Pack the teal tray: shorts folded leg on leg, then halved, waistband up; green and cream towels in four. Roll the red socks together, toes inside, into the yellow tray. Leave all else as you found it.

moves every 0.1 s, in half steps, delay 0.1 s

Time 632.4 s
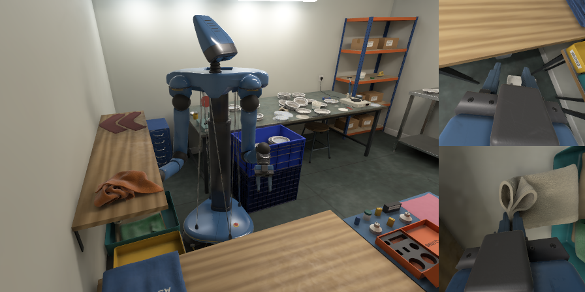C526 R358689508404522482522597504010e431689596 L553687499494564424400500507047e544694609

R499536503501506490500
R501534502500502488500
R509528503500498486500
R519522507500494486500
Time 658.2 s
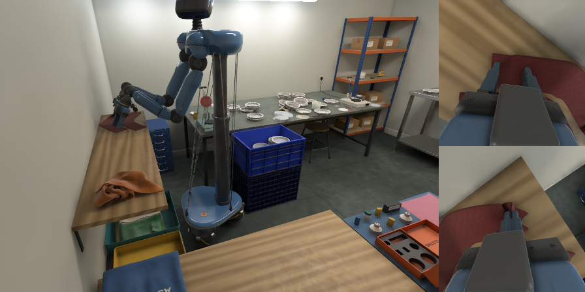C526 R311635657447585504507500600004e398620700 L338633594463585462429500570052e427626623

L496506498
L495506496
hold
L496504498
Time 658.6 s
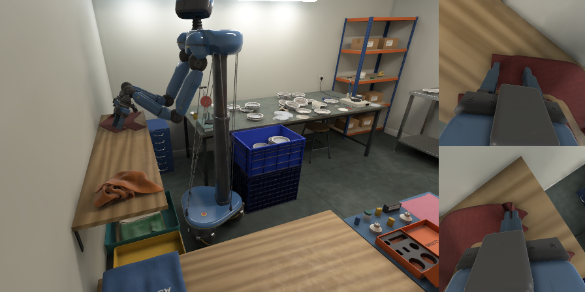C526 R311635657447585504507500600004e398620700 L338634594463585462429500570052e427626623

hold
hold
L497502499500500500497
L494504499
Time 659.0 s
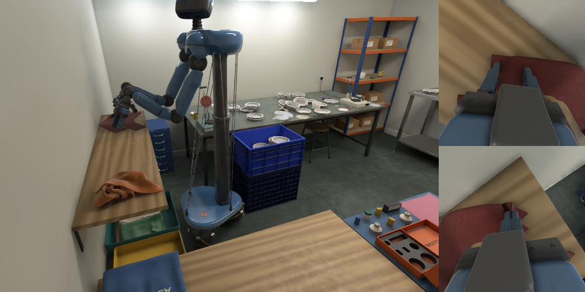C526 R311635657447585504507500600004e398620700 L338634593463585462429500570052e427626623

L494504499
L496502500500500500490
L494504502500500500490
L494504502500500500497
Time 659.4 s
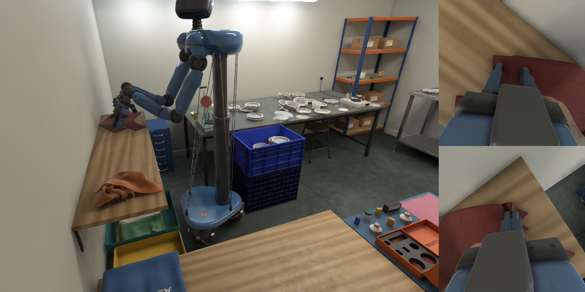C526 R311635657447585504507500600004e398620700 L337635594463585462429500570042e427626623

L494504502502500499490
hold
L496504500500500500497
L494506502
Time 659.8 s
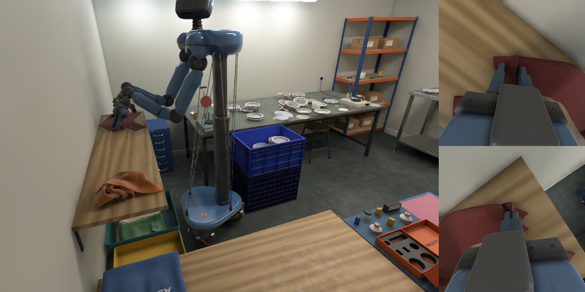C526 R311635657447585504507500600004e398620700 L336635594463585463429500570029e426626623

L494506502500500500494
L494506502
L494506502499500498495
L494506502
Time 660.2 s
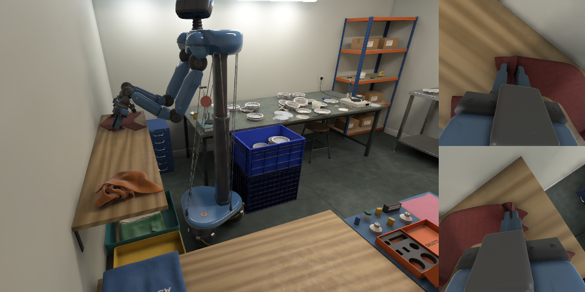C526 R311635657447584504507500600004e398620700 L335635595463585462429500570018e426626623

L494506502502500499495
L494506502
L494508502500500500496
L494508502
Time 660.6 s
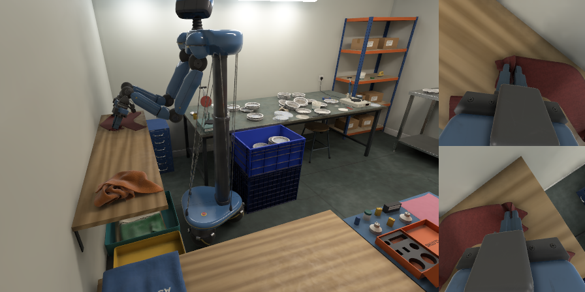C526 R311635657447584504507500600004e398620700 L335635595463585462429500570009e425625624

L494508502502500499497
L494508502
L494508502
L495508503
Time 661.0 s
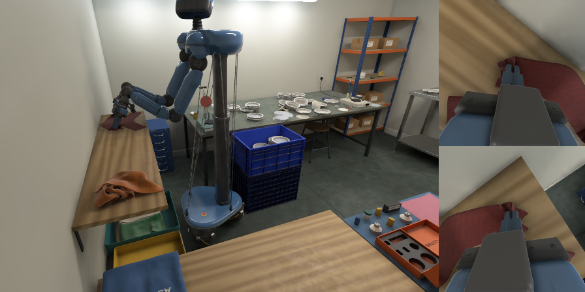C526 R311635657447584504507500600004e398620700 L334635596463585462428500570004e424625624

hold
L496508500
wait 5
L496510498
hold
hold
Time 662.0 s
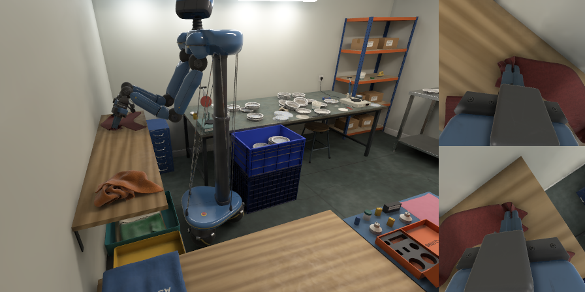C526 R311635657447584503507501600004e398620700 L333635596463585462429500570004e424625624

R498504497 L499502498
R499496498 L499494498
R499484498502500499500 L497484499
R502472499 L500474500498500501500
R506466501501502502500 L506468501
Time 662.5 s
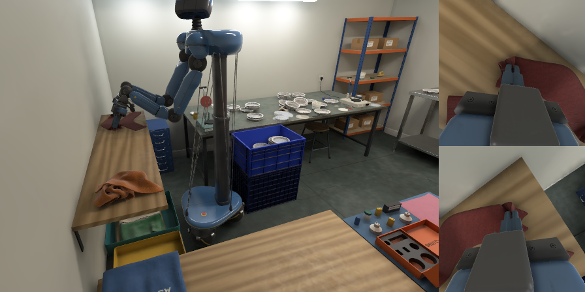C526 R310634657447585504507500600004e397620699 L333633596463585463429500570004e423625624

R507466503 L508466502498500501500
R508470502 L507468503
R507470503501500502500 L507470503498500501500
R507470503 L507470503
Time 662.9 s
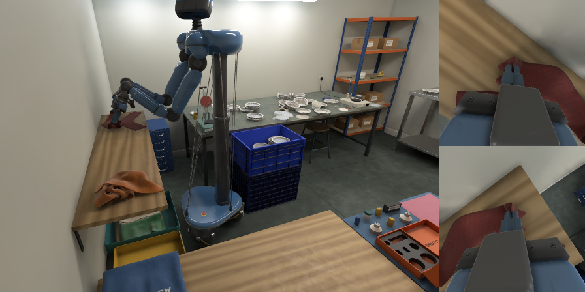C526 R312626657447584505508500600004e396618698 L334626596462584462429500570004e421623624

R507470503501500502500 L507472503498500501500
R509472503 L511472502497500502500
R515474505499500503500 L515472505
R519476507500500504500 L519476507498500501500
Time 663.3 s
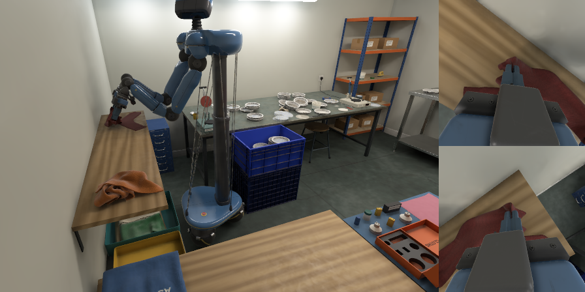C526 R313620657446584505508499600004e395617696 L336620597461583460429500570004e420623624

R523482509 L522482508497500502500
R524492508500502504500 L525492510497500502500
R527502509 L528502510
R528506510501500502500 L528506510498500501500
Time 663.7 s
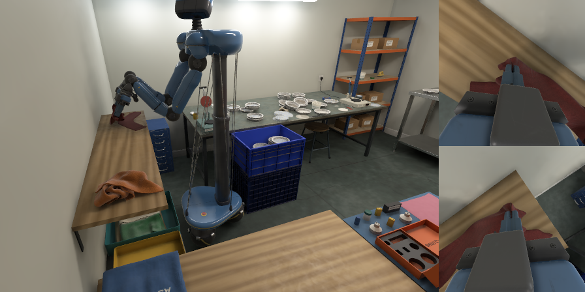C526 R318616659443582505508500600004e397619697 L340616599460582459429501570004e421624626

R528506510501500502500 L527508509
R528510510501500502500 L527510509498500501500
R527510509501500502500 L527510509497500502500
R525512510 L525512510498500501500
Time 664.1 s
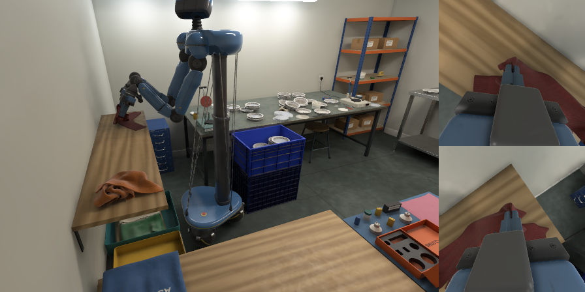C526 R324618661442581505508499600004e403622700 L347618601459581458429501570004e427627627

R525514510 L525514510
R524518508 L524516508
R522520508 L522520508502500499500
R522520508499500498500 L522522508
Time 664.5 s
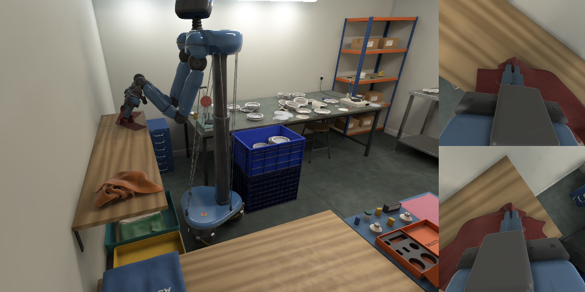C526 R330621664441581506508499600004e407626703 L352621603459580457429501570004e434629628

R520522506 L522522508502500499500
R519524507 L519524507
R517526508501500497500 L516524506502500499500
R515526505 L515526505
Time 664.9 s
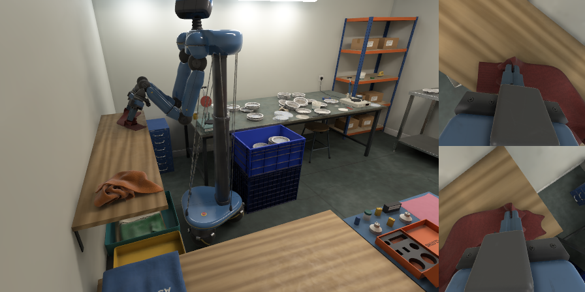C526 R334626665442581505508499600004e412628707 L356626605459581458429500570004e440631628

R512526504 L513526506502500499500
R509520503499500498500 L509522503
R507514503 L507516503
R504508502 L506508501
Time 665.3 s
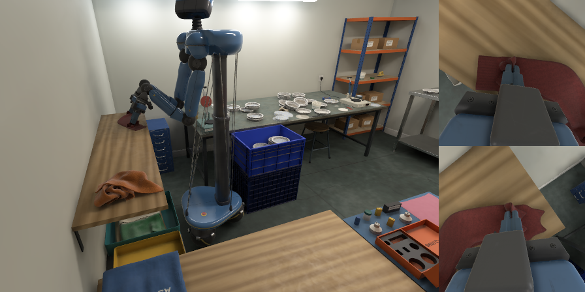C526 R337632666443582505508499600004e415630710 L359632606460582459429500570004e446633628

hold
hold
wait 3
R502502499 L500502500
R502504499 L500504500
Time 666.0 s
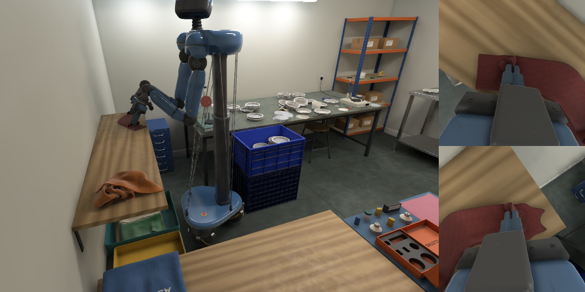C526 R337633666443582505508500600004e416630711 L360633606460582459429500570004e447633628

R503506501 L503506501
R504508502500500500510 L503508501499500498510
R507506503 L503508501
R507502503500500500523 L506504501502500499523
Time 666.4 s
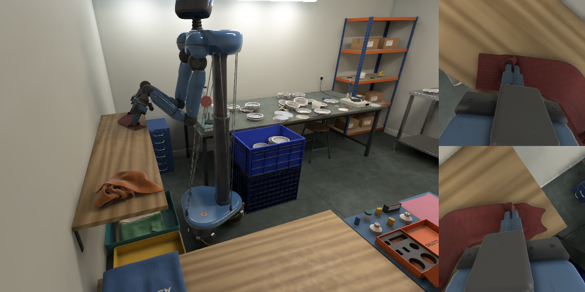C526 R338634666443582505508500600004e417631711 L360634606460582459429501570004e448633628

R504502507 L508504497
R504502509502500499531 L508502495500500500519
R502500511 L507500493
R501500509500500500510 L505502492500500500508
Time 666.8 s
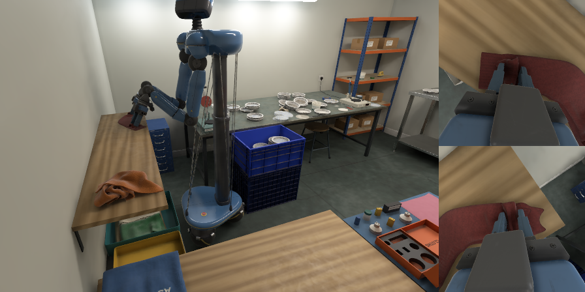C526 R339634668443582505508499600035e418631712 L362634605460582459429501570037e449634628

R501502509 L506502491
R499500510500500500507 L507500493500500500507
R499500510 L507502493
R499502510500500500507 L506502491500500500507
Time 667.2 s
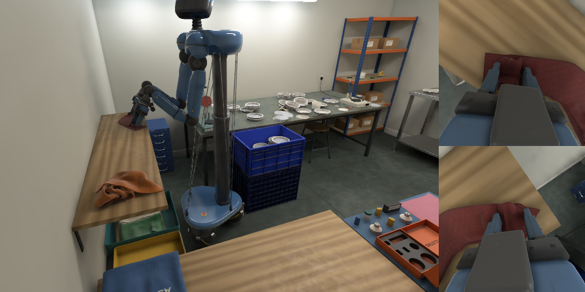C526 R339634670443582505508500600052e419632714 L363634604460582459429500570052e451634628

R499500510 L506500491
R498500508502500499506 L505500492500500500505
R498500508 L505502492
R499500510500500500505 L506502491499500498506
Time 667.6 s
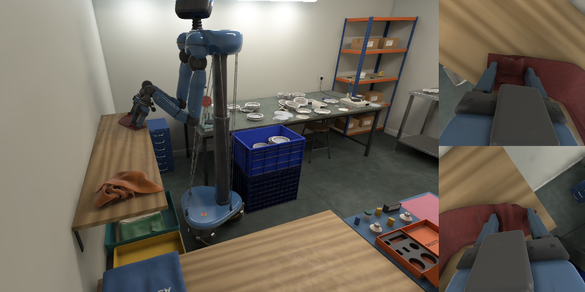C526 R339634672443582505508499600065e419632715 L365634602460582459429500570063e452634627

R499502510 L506500491
R499500510 L506500491
R499500510 L506502494
L504502495
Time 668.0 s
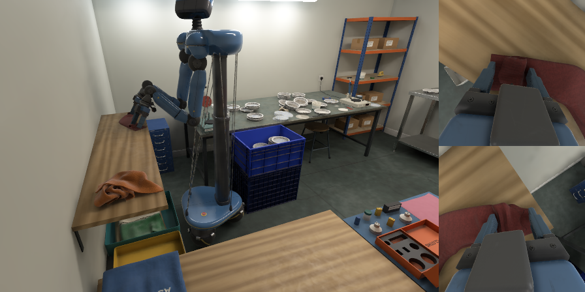C526 R339634674443582505508500600070e420632716 L366634601460582459429501570070e453634627

R499500503
R498500501500502500503 L502500499500500500503
hold
hold
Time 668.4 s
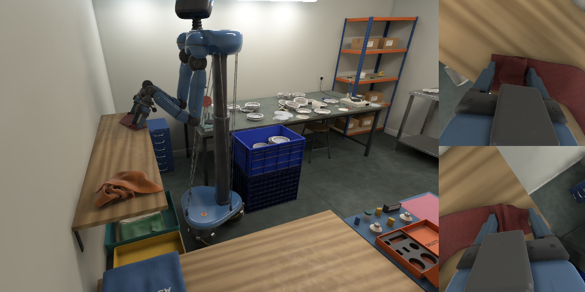C526 R339634675443582505508500600070e420632716 L366634600460582459429500570070e454634627

hold
hold
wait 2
R501498502 L501498497
R500496504 L502496496
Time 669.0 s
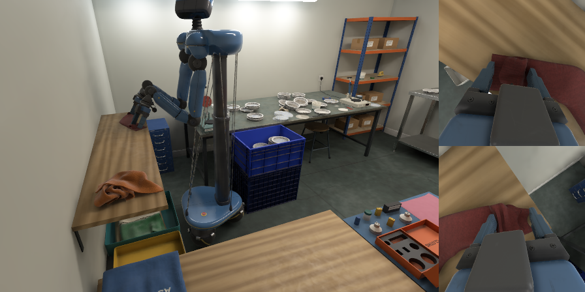C526 R339634675443582505508500600073e420632716 L366634600460582459429500570073e454634627

R501498509 L506496494
R501498513 L508498490
R503498515 L511500488
R503500515 L512500490
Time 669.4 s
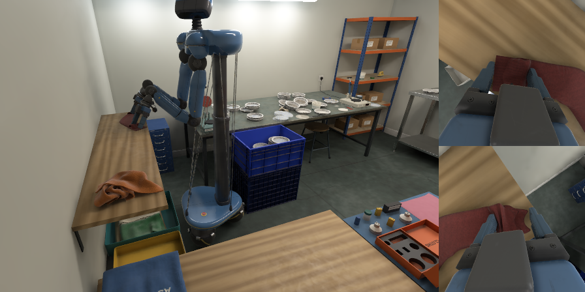C526 R339634677444582505508500600073e420632717 L368634598460582459429500570073e454634627

R503500515 L511498491
R501500513 L511498488
R501500513 L511500488
R501500513 L511500491
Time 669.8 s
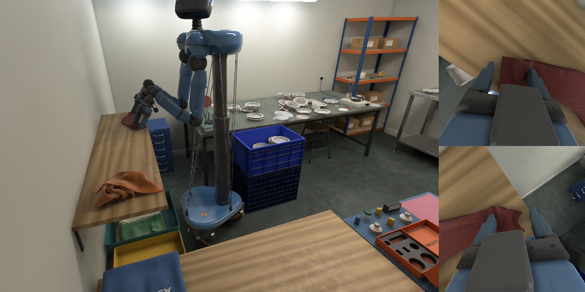C526 R339634680444582505508500600073e421633719 L370634596460582459429500570073e456635627

R500500514 L511500491
R501500516 L511500488
R503500515 L511498488
R501498513 L511498488
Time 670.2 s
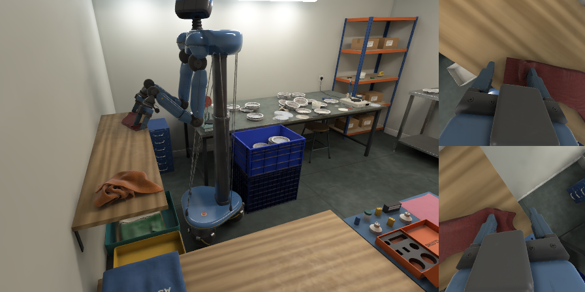C526 R340634683444582505508500600073e422633720 L373634594460582459429500570073e458635627

R501498513 L511498488
R503498512 L511496491
R502494511 L509492492
R502490511 L510490494
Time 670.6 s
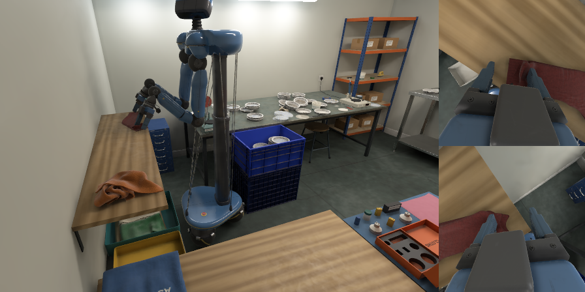C526 R340633686444582505508500600073e423634722 L375633591460582459429500570073e460635627

R503488508 L508490495
R504486507 L507488496
R503484505 L505486497
R502486503 L504488500
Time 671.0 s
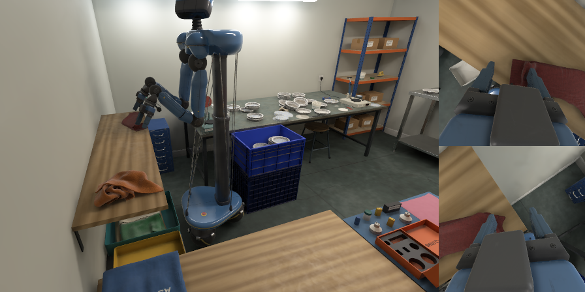C526 R341631688444582505508500600073e423634722 L377630590460582459429500570073e460635626

R502488503 L503490501
R502492503 L503492501
R501496502
hold
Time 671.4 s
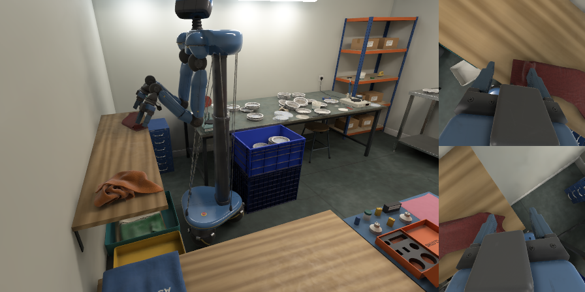C526 R341628689444582505508500600073e422633721 L378629590460582459429500570073e458635626

hold
R496492505503494505500 L497492499498500501500
R492484510508488509500 L496484498496502505500
R491476515512484516500 L494474499494506506500
R489472516514480522500 L493470497494506509500
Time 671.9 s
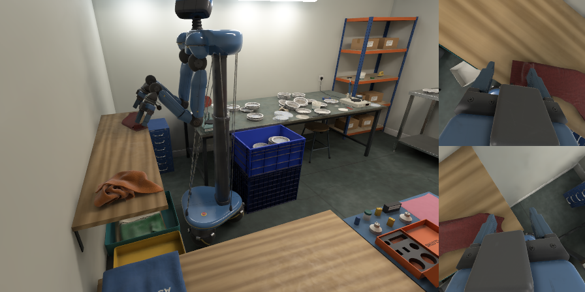C526 R340627690441580505504497600073e423633722 L377627590458581458429500571073e458635626

R489474516515478524500 L493472497492506510500
R490480518517478522500 L493476497492506510497
R492488517518478517500 L491482501494508506500
R494496516524478511500 L489488505498508501500
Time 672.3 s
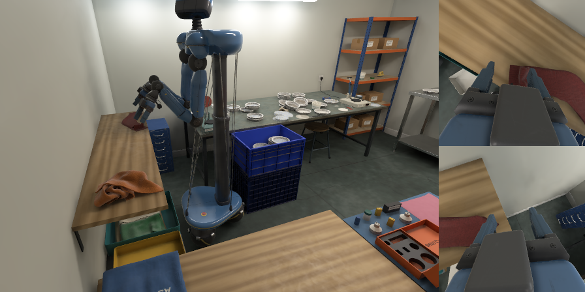C526 R338621693427569503489485598073e429635726 L375621589451575456433500574073e458635626

R495500518527478509500 L487490509500506500500
R496500517526478507500 L483492514502508499495
R499498517526478507500 L481492519502508499500
R502498518526480507500 L482492524502506499500
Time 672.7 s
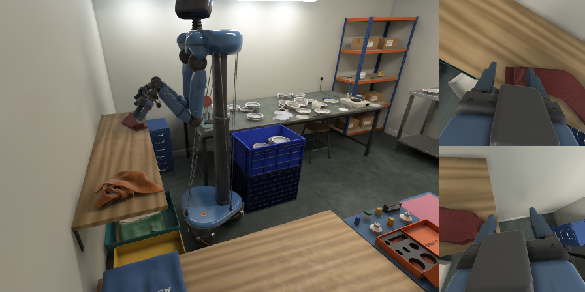C526 R336621697422563502475466590073e434635730 L372619591448575459438500578065e455634625

R504498517526480507500 L482492528501506497500
R505500516526478507500 L481492529499508498495
R505500516527478509500 L479494530500508500500
R505500516527478509500 L480496532502508499500
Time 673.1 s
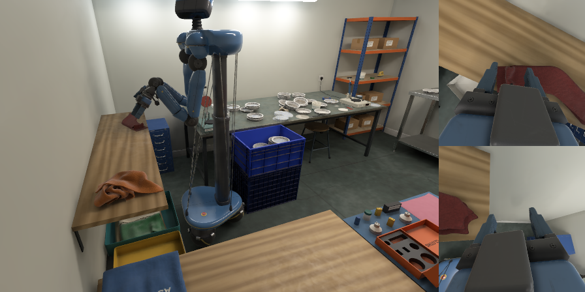C526 R337621701418558501463447576073e439635733 L368617597447576462442501581060e450634626

R506500513526478507500 L480496532502508499500
R508502512526478507500 L482498531502508499495
R506502510526480507500 L483498530502506499500
R506500510526480507497 L485498529502508499500
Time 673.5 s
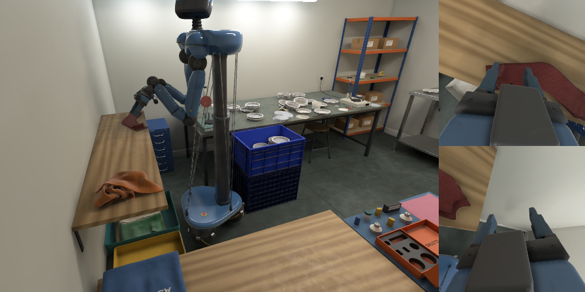C526 R338621704415552498456430556073e447634737 L363616604446577466447500585055e446633627

R506502510529480508500 L485500529502510499500
R506504510530482509496 L487500528501508497496
R508506509530484509500 L488500529501508497500
R508506509530484507500 L488500529502510499500
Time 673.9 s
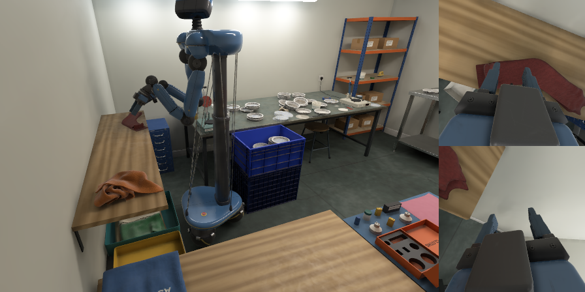C526 R339621706412548496454418533069e453633740 L360616610445578469452500588051e443632628

R508508509530484507500 L488502529502510499500
R508510509529484508496 L488504529501510497496
R510510508529484508500 L488502529501510497500
R510512508530484509500 L488502529502510499500
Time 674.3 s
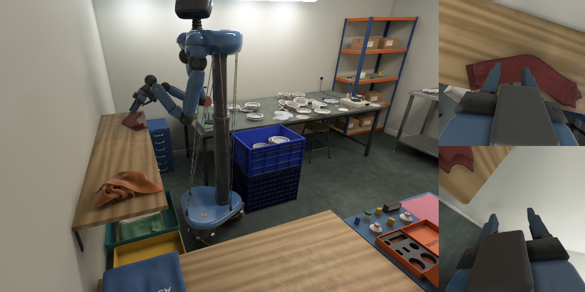C526 R341623708410543495456410507065e459631743 L357617617444579474459500591047e441632629

R509514506530484509500 L488504529502510499500
R509514506529482508497 L488504529501510497495
R509512506529482508500 L489502531501510497500
R509514506530484507500 L491504530501510497500
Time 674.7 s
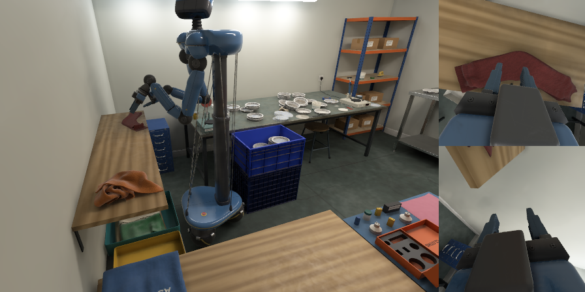C526 R343626710408538493463409481062e467629745 L354617623443580479466500594042e439631630

R509514503531484508500 L490504528501510497500
R508514502530484509500 L488504529502510499497
R508514502530486509500 L490504528503508498500
R508516502531488508500 L490506528502508496500
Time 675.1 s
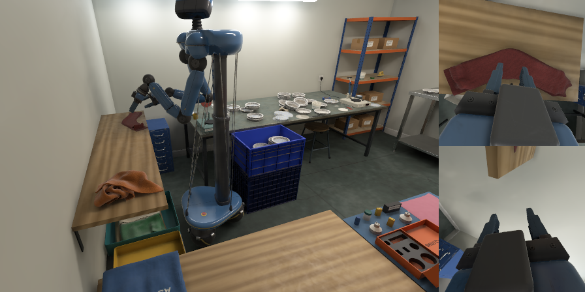C526 R345629711407534490473414456062e472626746 L352618630443581484473500596039e438631632

R509516499531488508500 L488506529501508497500
R509516499531488508500 L489508531501508497496
R509518496531488508500 L491508530501508497500
R510520494533488507500 L491508530501510497500
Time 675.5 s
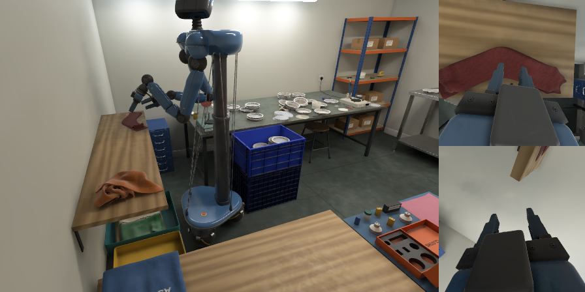C526 R347633711405531489484426434062e476624748 L349620636445582488478500598035e436630633

R510520494533488507500 L490510528501510497500
R510518494531490508500 L490510528501508497497
R511518491531490508500 L491512527501508497500
R511520491531488508500 L492512524501508497500
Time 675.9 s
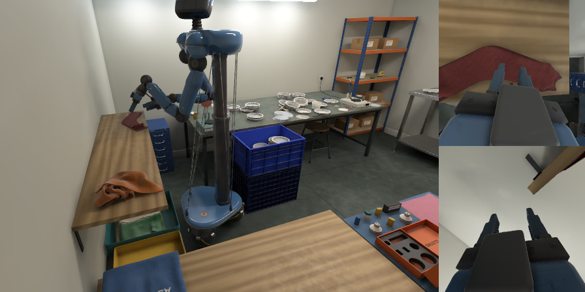C526 R349637709405527488495445417062e477623751 L347622643446584492485500599032e434629635

R511518491531488508500 L491512520501508497500
R510518489531488508500 L492512517501508497500
R510516486531490508500 L494514516501506497500
R512516485531490508500 L493516514502504499500
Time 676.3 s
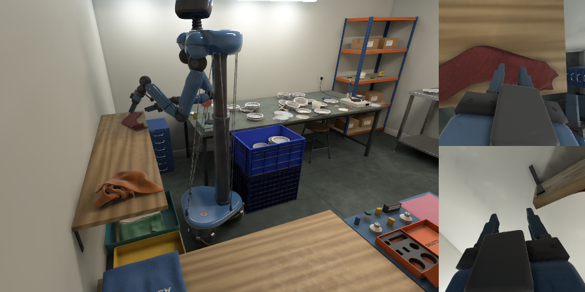C526 R351642707404524485506467406062e478622754 L345625647447585495491500600032e433629636

R513516482533490510500 L491518513502504499500
R511514481531492511500 L493518512499504498500
R511512484524494508500 L495514508
R509508487518494505500 L497512502500502500500
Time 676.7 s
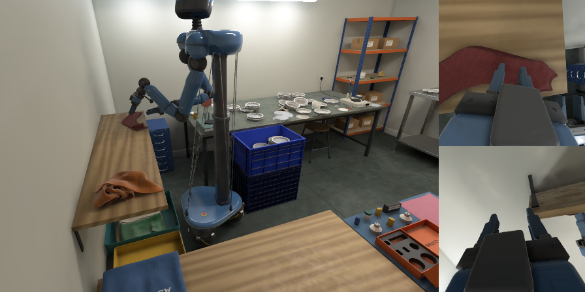C526 R354645703403520484514492401062e475621760 L343629650448586497494500600032e434629636

L498506501
R501500497503500501500
hold
hold
